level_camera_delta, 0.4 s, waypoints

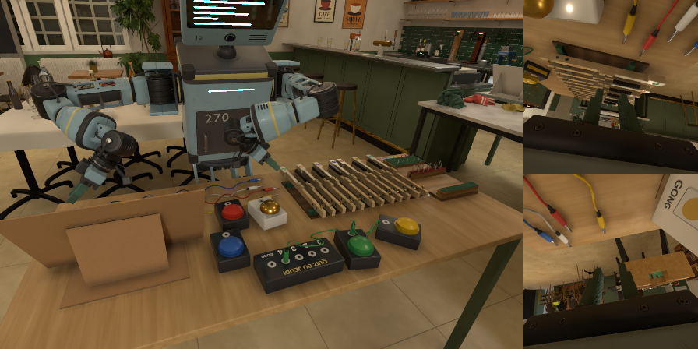R -543 458 714, -67 69 -28, 39 0 -92, 26. L 57 458 946, 69 69 24, -33 0 94, 26. Base. Camera 602, 1 47 89, 100 -2 0

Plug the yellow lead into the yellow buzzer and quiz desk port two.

R500500500500500500500 L500500500 B498468499
